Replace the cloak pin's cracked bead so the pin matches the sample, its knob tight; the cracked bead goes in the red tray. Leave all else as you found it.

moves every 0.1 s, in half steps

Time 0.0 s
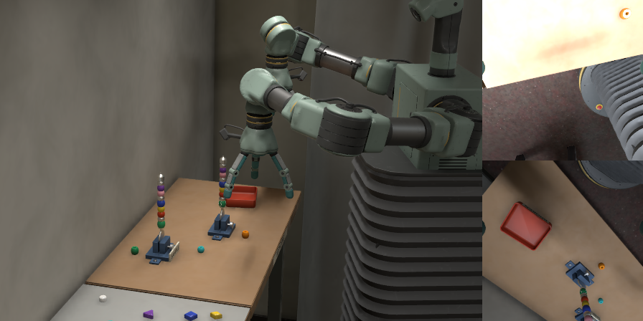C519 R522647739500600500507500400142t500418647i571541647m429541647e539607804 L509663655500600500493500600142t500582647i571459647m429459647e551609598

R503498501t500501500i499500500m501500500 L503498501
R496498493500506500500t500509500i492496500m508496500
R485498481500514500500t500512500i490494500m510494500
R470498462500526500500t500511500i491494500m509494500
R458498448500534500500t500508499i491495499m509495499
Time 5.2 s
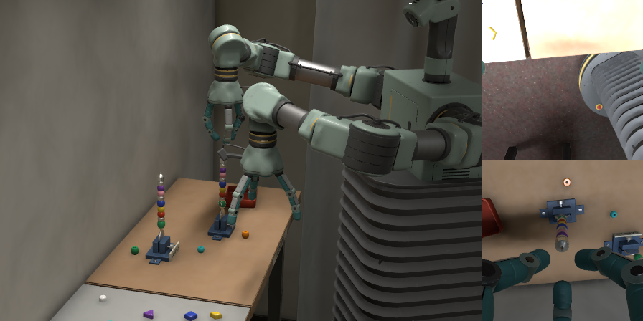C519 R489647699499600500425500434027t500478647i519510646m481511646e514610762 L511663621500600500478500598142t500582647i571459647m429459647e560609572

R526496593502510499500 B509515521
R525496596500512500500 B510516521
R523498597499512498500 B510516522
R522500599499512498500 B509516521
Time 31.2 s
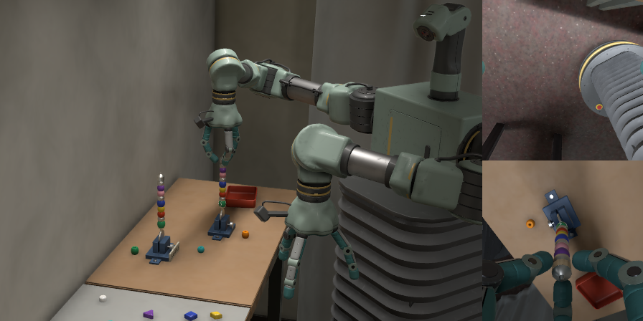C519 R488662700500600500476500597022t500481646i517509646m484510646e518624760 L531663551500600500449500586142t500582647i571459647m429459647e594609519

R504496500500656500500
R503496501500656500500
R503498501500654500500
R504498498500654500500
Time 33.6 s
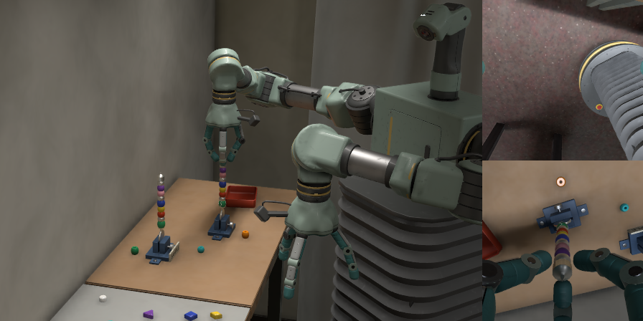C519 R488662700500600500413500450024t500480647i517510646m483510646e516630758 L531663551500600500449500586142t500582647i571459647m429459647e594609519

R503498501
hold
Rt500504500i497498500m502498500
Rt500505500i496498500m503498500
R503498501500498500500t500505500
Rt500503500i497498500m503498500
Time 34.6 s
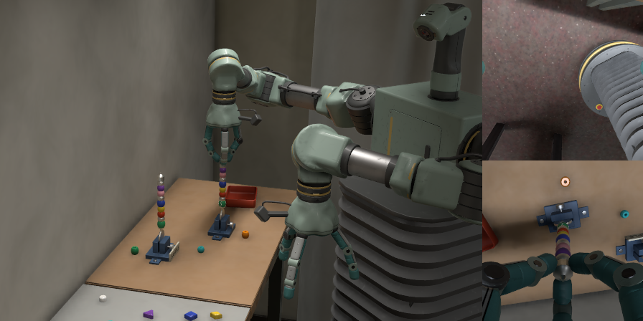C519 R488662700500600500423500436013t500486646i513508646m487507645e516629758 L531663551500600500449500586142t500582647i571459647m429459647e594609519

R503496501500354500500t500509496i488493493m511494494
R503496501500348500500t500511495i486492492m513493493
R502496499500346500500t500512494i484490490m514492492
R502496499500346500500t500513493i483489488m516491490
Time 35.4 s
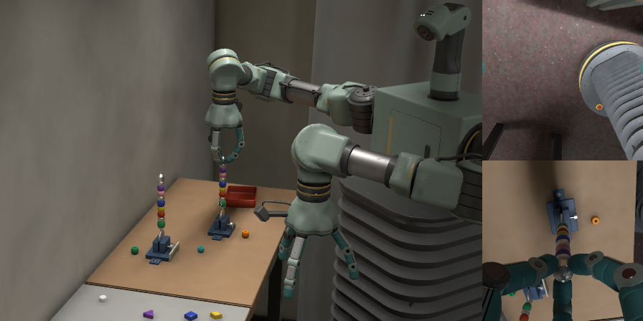C519 R488662700500600500568500427011t500487645i512507645m488507645e517626759 L531663551500600500449500586142t500582647i571459647m429459647e594609519

R504494500500346500500
R504496500500346500500
R504494500500346500500
R504496500500344500500
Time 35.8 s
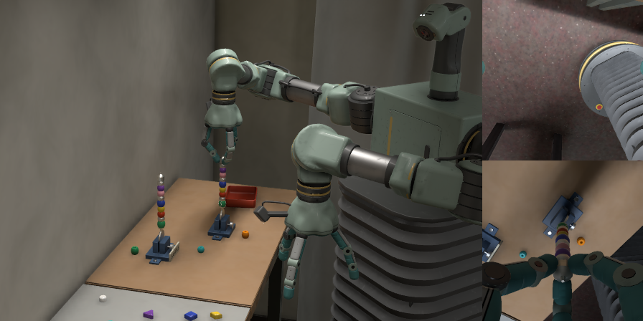C519 R488662700500600500600500501011t500487646i512507645m488507645e517625760 L531663551500600500449500586142t500582647i571459647m429459647e594609519

R503494501500344500500
R503494501500344500500
R503494501500344500500
R503494501498344501500
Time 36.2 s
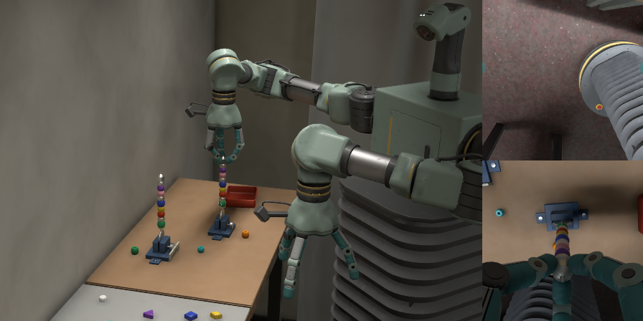C519 R488662700500600500574499568011t500486646i512507645m488506645e517624760 L531663551500600500449500586142t500582647i571459647m429459647e594609519

R503494501498344501500
R503494501500346500500
R504496500500346500500
R502498499500346500500
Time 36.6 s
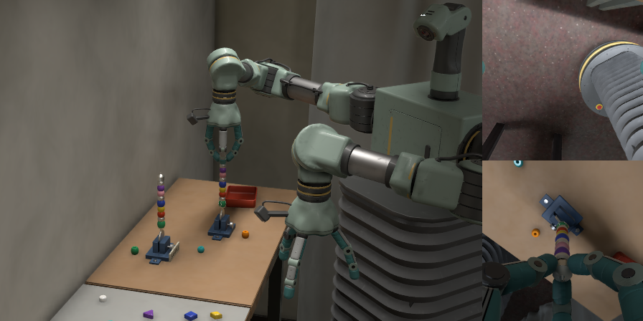C519 R488661700500600500489500599011t500486646i512507645m488506645e518623760 L531663551500600500449500586142t500582647i571459647m429459647e594609519

R504498498500344500500
R503498501500344500500
R503496501500344500500
R503496501500344500500
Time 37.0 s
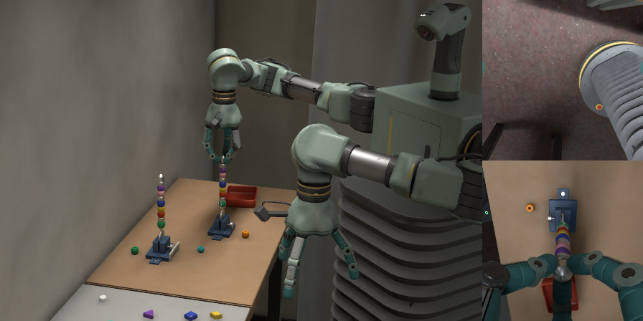C519 R488662700500600500419500559011t500486646i512507645m488506645e518623760 L531663551500600500449500586142t500582647i571459647m429459647e594609519

R503496501500352500500
R503498501500392500500
R503498501500436500500
hold
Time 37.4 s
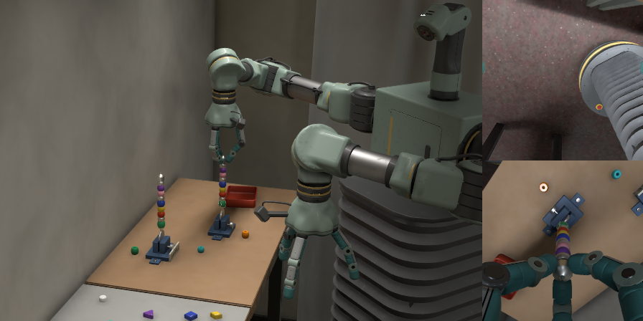C519 R488662700500600500400500497011t500486646i512507645m488507645e518622760 L531663551500600500449500586142t500582647i571459647m429459647e594609519

Rt500509496i489493494m510495495
Rt500510495i488492493m511494494
Rt500509496i489493494m510495495
R504496498501502502500t500505498i494496497m505497498
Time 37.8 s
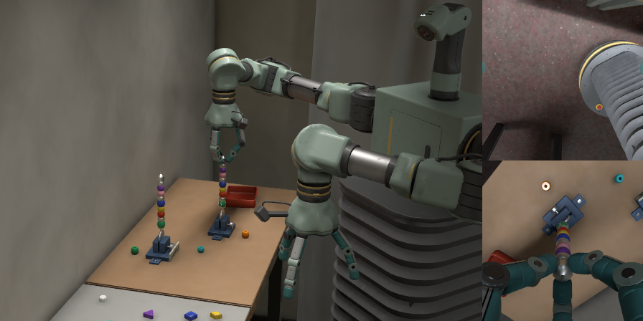C519 R488662700500600500400500493012t500486646i513507646m488507645e518622760 L531663551500600500449500586142t500582647i571459647m429459647e594609519

R504496498501504502500t500501500i499500500m500499500
R504496498500528500500t500499500i501501500m499500500
R502496499500570500500t500497499i502501499m498501499
R502496499500610500500t500497499i502501499m498501499
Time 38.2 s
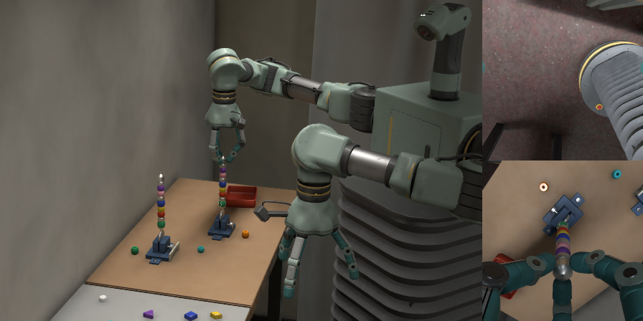C519 R488662700500600500400500506016t500484646i514508646m486507645e518622760 L531663551500600500449500586142t500582647i571459647m429459647e594609519

R503498501500638500500
R504498500500648500500
R504498500500654500500t500498501i502501501m499501501
R504496498501654502500i502501501m498502502
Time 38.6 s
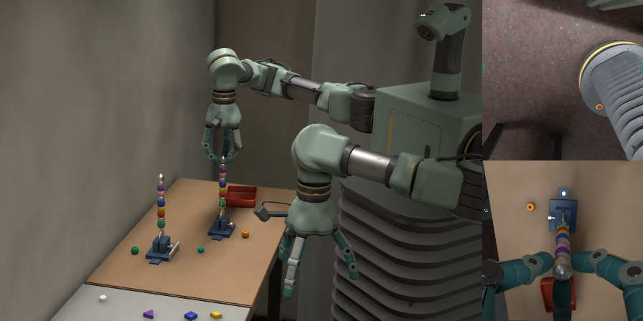C519 R488662700501600500431500572019t500482646i516509645m485508645e518623760 L531663551500600500449500586142t500582647i571459647m429459647e594609519

R502496499501656502500t500498501
R504496498501656502500
R502496499500656500500i501501500e498502496
R504498500500656500500m499500500
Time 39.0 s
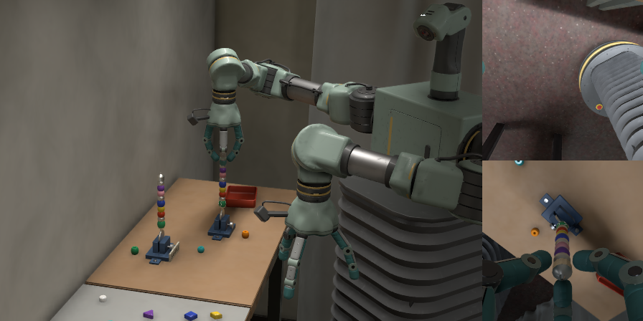C519 R488661700500600500508500600023t500480647i517510646m483510646e517624760 L531663551500600500449500586142t500582647i571459647m429459647e594609519

R503498501500656500500
R504498500500656500500
R502498499501656502500
R504496498501654502500
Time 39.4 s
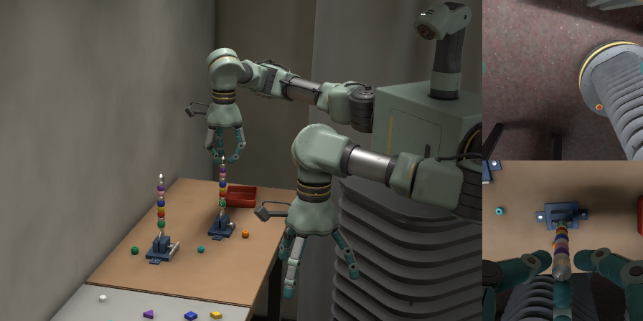C519 R488662700500600500572500569024t500480647i518510646m482510646e518624760 L531663551500600500449500586142t500582647i571459647m429459647e594609519

R504496498501654502500
R504496498500656500500
R503498501500656500500
R503498501500656500500
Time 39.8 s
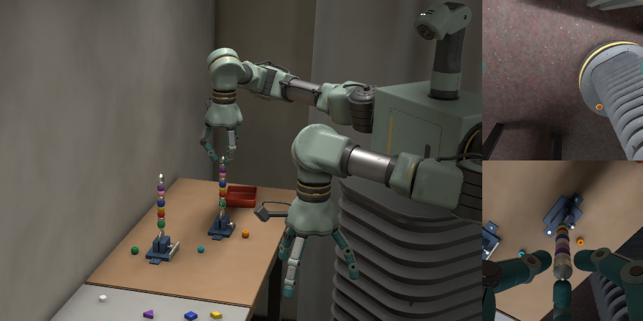C519 R488661700500600500599500483024t500480647i518510646m482510646e517625759 L531663551500600500449500586142t500582647i571459647m429459647e594609519

R503498501500656500500
R504498500500656500500e495504496
R504498498500656500500
R504496498500656500500
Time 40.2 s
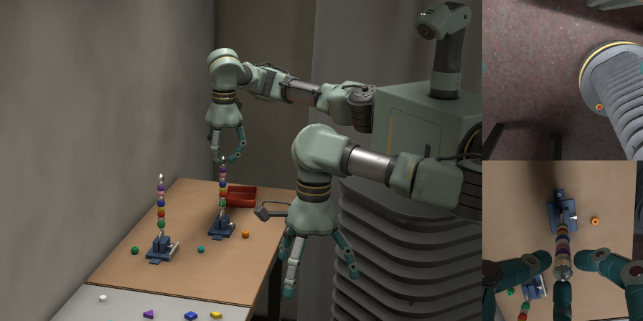C519 R488662700500600500553500415024t500480647i518510646m482510646e517626759 L531663551500600500449500586142t500582647i571459647m429459647e594609519

R502496499500656500500
R503498501500654500500
R503498501500654500500
R504498500501654502500
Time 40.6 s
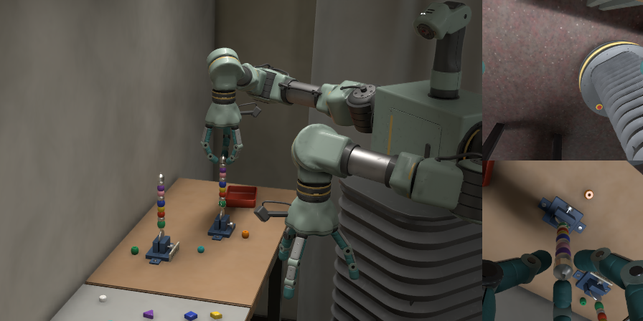C519 R488661700500600500483500401024t500480647i518510646m482510646e517628759 L531663551500600500449500586142t500582647i571459647m429459647e594609519

R504498500500656500500
R504498498500632500500
R502498499500588500500
hold
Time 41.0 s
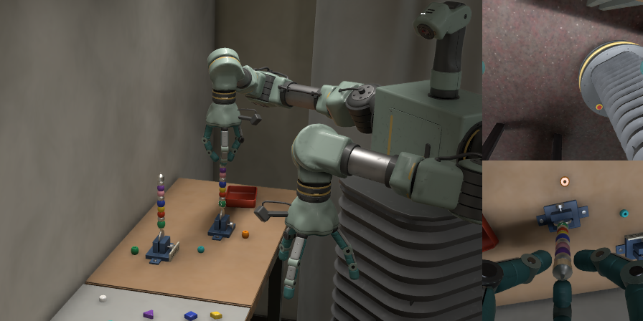C519 R488662700500600500416500446024t500480647i518510646m482510646e516630758 L531663551500600500449500586142t500582647i571459647m429459647e594609519

hold
R504496500
hold
Rt500504500i497498500m503498500
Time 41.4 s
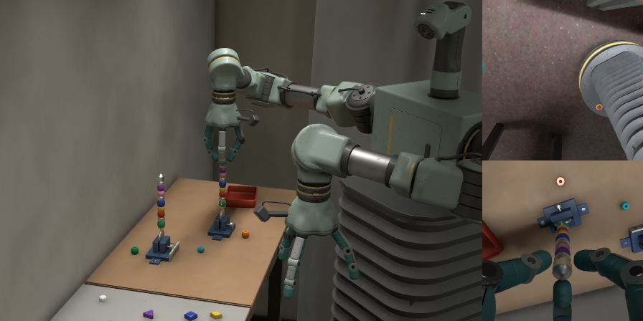C519 R488661700500600500412500452024t500480647i518510646m482510646e516630758 L531663551500600500449500586142t500582647i571459647m429459647e594609519

R504498500500498500500t500505500m504498500
R504498500500496500500t500505500i496498500m504498500
Rt500503500i496498500m504498500
R503498501500492500500t500504498i495497498m506497498
